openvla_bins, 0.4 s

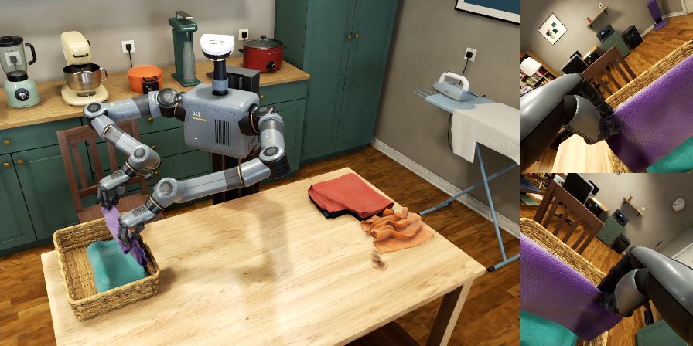R -545 118 1562, -26 88 39, -82 2 -57, 4, tips 10 30 123, 24 49 125, 6 53 127, -13 50 122. L -432 219 1413, -26 89 38, 82 -1 57, 6, tips 21 -28 124, 24 -51 125, 6 -49 126, -13 -48 121. Base. Camera 1915, 3 -85 -53

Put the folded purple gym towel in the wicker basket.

126 149 142 128 128 128 0 128 128 128 128 128 128 128 128 128 128 128 128 127 148 141 128 128 128 0 128 128 128 128 128 128 128 128 128 128 128 128 128 128 128
